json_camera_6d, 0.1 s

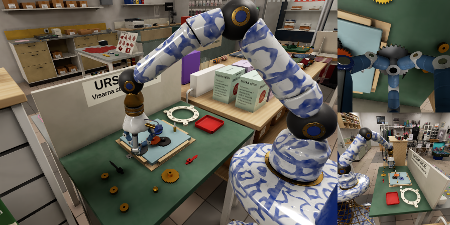R -106 128 680, 2 87 49, -87 26 -42, 14, tips 0 -15 132, 13 7 132, -13 7 132. Base. Camera 549, -2 -87 -49
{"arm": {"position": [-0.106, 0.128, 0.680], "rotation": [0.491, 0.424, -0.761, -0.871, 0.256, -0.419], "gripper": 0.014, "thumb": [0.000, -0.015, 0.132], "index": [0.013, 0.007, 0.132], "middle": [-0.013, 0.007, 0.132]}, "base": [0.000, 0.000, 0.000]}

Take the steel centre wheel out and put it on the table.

{"arm": {"position": [-0.114, 0.171, 0.659], "rotation": [0.492, 0.422, -0.762, -0.871, 0.253, -0.422], "gripper": 0.000, "thumb": [0.000, -0.004, 0.124], "index": [-0.003, -0.002, 0.120], "middle": [0.003, -0.002, 0.119]}, "base": [0.000, 0.000, 0.000]}
